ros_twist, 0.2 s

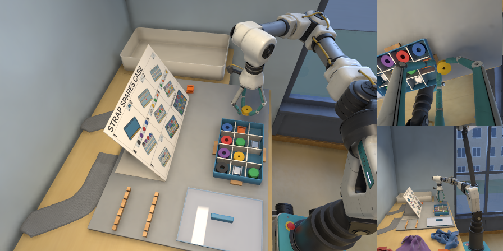R 387 -305 94, 0 0 -100, -77 -64 0, 34, tips 0 -20 198, 23 10 199, -24 10 199. Base. Camera 464 353 816, 14 -60 -79, -98 -18 -3

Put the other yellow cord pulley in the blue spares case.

twist: {linear: {x: -0.095, y: 0.152, z: -0.015}, angular: {x: 0.00, y: 0.00, z: 0.00}}
gripper: {position: 0.020}
thumb: {thumb_x: 0.000, thumb_y: 0.000, thumb_z: 0.000}
index: {index_x: 0.000, index_y: 0.000, index_z: 0.000}
middle: {middle_x: 0.000, middle_y: 0.000, middle_z: 0.000}
cmd_vel: {linear: {x: 0.000, y: 0.000}, angular: {z: 0.00}}
